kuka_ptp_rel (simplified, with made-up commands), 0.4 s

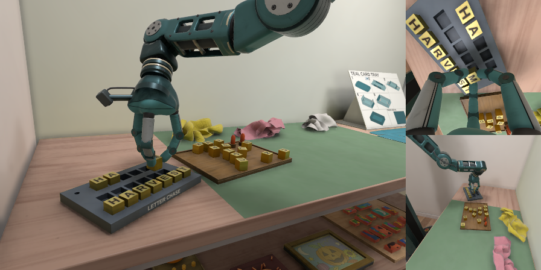R joints -7 34 53 35 -106 63, 510 117 63, 0 0 -100, 62 -78 0, 21, tips 0 -20 152, 14 8 151, -17 10 152. Torso joints 777. Camera 109 419 248, 64 -72 -26, -73 -68 6

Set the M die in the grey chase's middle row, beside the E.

PTP_REL {A1 0.25, A2 1.18, A3 -4.44, A4 0.04, A5 2.11, A6 -1.89}
GRIP(5.9)
SET_index({index_x 0.9, index_y -0.1, index_z 1.2})
SET_middle({middle_x 0.0, middle_y 1.0, middle_z -0.9})
